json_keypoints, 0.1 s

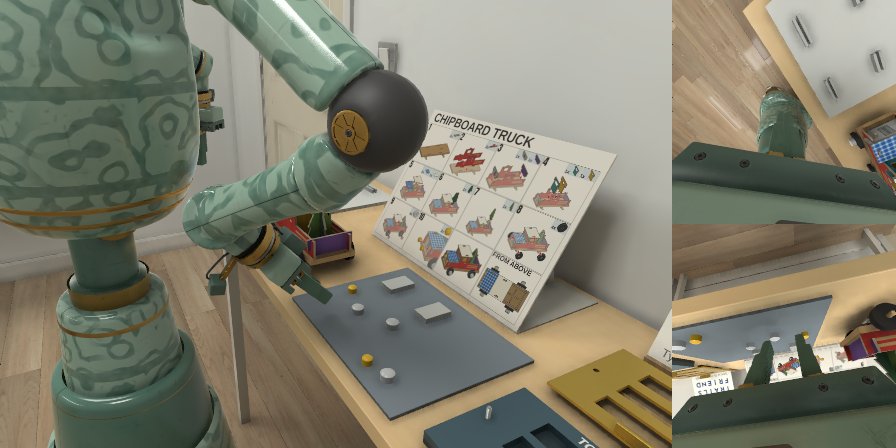R 184 -302 55, 64 -26 -72, 36 93 -1, 32. L 333 191 145, 0 2 -100, 34 -94 -2, 0. Base. Camera -312 -755 450, 71 59 -39, 64 -77 0
{"right": {"points": [107.5, -270.7, 141.9, 175.0, -325.7, 55.3, 193.7, -277.5, 54.8]}, "left": {"points": [333.5, 188.6, 264.6, 336.5, 181.8, 144.4, 329.7, 200.6, 144.8]}, "base": [0.0, 0.0, 0.000]}

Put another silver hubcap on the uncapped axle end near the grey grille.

{"right": {"points": [86.3, -330.8, 145.9, 153.7, -387.7, 60.0, 173.5, -336.7, 59.3]}, "left": {"points": [333.7, 188.6, 264.7, 336.7, 181.7, 144.5, 329.9, 200.8, 145.0]}, "base": [0.1, 0.0, 0.000]}
